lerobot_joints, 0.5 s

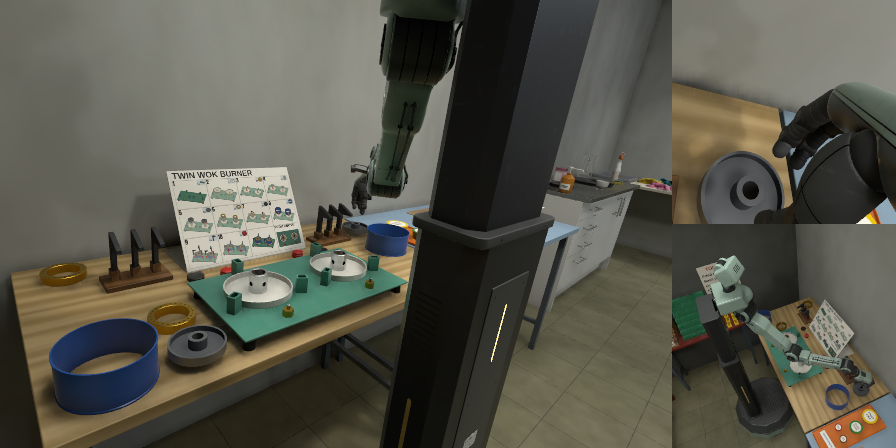R joints 46 39 61 11 -65 -18, 636 -494 114, 0 0 -100, 87 -49 0, 54, tips 19 19 149, 31 93 150, 8 93 150, -13 48 79. Torso joints 675. Base. Camera -391 589 503, 70 -65 -30, -66 -75 10
{"j1.pos": 45.7, "j2.pos": 39.5, "j3.pos": 60.8, "j4.pos": 10.8, "j5.pos": -64.9, "j6.pos": -17.6, "grip.pos": 47, "thumb_x.pos": 19.3, "thumb_y.pos": 19.4, "thumb_z.pos": 148.7, "index_x.pos": 31.0, "index_y.pos": 92.9, "index_z.pos": 150.4, "middle_x.pos": 7.6, "middle_y.pos": 92.8, "middle_z.pos": 149.7, "ring_x.pos": -13.2, "ring_y.pos": 48.3, "ring_z.pos": 79.4, "t1.pos": 675.4, "forward.pos": 0.0, "left.pos": 0.0, "turn_left.pos": 0.0}

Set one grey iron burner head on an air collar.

{"j1.pos": 45.1, "j2.pos": 41.0, "j3.pos": 54.6, "j4.pos": 10.8, "j5.pos": -60.2, "j6.pos": -17.9, "grip.pos": 47, "thumb_x.pos": 19.3, "thumb_y.pos": 19.4, "thumb_z.pos": 148.7, "index_x.pos": 31.0, "index_y.pos": 93.4, "index_z.pos": 150.3, "middle_x.pos": 7.6, "middle_y.pos": 92.8, "middle_z.pos": 149.7, "ring_x.pos": -13.3, "ring_y.pos": 48.3, "ring_z.pos": 79.5, "t1.pos": 675.4, "forward.pos": 0.1, "left.pos": 0.0, "turn_left.pos": 0.0}
